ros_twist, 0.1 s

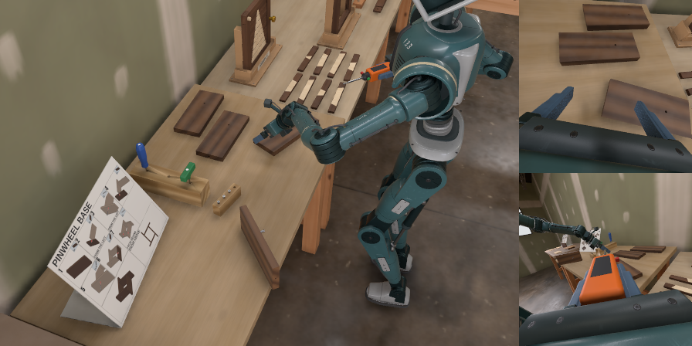R 222 -232 997, 70 71 0, 71 -70 0, 42. L 549 127 916, 58 -26 -77, -41 -91 1, 110. Base. Camera 80 1581 2240, 23 -67 -71, -95 -31 -2

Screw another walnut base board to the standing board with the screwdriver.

right_twist: {linear: {x: 0.000, y: 0.000, z: 0.000}, angular: {x: 0.00, y: 0.00, z: 0.00}}
right_gripper: {position: 0.032}
left_twist: {linear: {x: 0.000, y: 0.000, z: 0.000}, angular: {x: 0.00, y: 0.00, z: 0.00}}
left_gripper: {position: 0.110}
cmd_vel: {linear: {x: -0.043, y: -0.123}, angular: {z: -0.06}}
